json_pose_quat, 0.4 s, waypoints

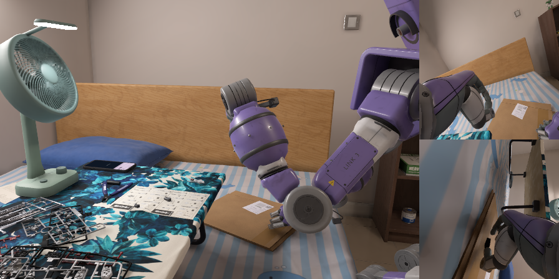R 491 162 16, 79 7 -61, -10 99 -2, 20, tips 16 22 107, 17 72 108, 6 44 74, -10 40 66. L 474 318 345, 23 -35 -91, -83 41 -37, 0, tips 18 -39 105, 19 -51 107, 6 -43 68, -10 -41 61. Camera -267 903 563, 82 -51 -24, -53 -85 1
{"right": {"position": [0.491, 0.162, 0.016], "rotation": [0.440, -0.051, 0.897, 0.015], "gripper": 0.020, "thumb": [0.016, 0.022, 0.107], "index": [0.017, 0.072, 0.108], "middle": [0.006, 0.044, 0.074], "ring": [-0.010, 0.040, 0.066]}, "left": {"position": [0.474, 0.318, 0.345], "rotation": [0.010, -0.500, 0.839, -0.215], "gripper": 0.000, "thumb": [0.018, -0.039, 0.105], "index": [0.019, -0.051, 0.107], "middle": [0.006, -0.043, 0.068], "ring": [-0.010, -0.041, 0.061]}}

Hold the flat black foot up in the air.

{"right": {"position": [0.498, 0.161, 0.010], "rotation": [0.438, -0.052, 0.897, 0.013], "thumb": [0.016, 0.022, 0.106], "index": [0.017, 0.071, 0.108], "middle": [0.007, 0.044, 0.074], "ring": [-0.010, 0.040, 0.067]}, "left": {"position": [0.474, 0.318, 0.346], "rotation": [0.009, -0.500, 0.839, -0.216], "thumb": [0.018, -0.042, 0.105], "index": [0.020, -0.049, 0.106]}}
